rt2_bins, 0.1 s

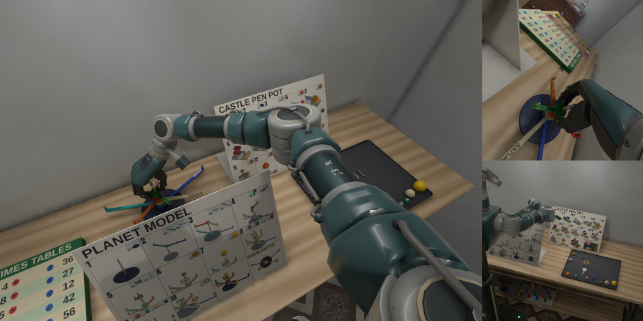R 574 50 106, 1 0 -100, -17 99 0, 23, tips 14 27 124, 23 65 125, 6 66 125, -10 43 56, -22 41 51. Base. Head -24 50. Camera 126 -33 702, 59 -26 -77, -41 -91 0

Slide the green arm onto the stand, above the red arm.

0 128 128 128 128 128 128 193 129 127 128 128 130 128 128 130 128 128 128 128 128 128 128 128 128 128 128 128
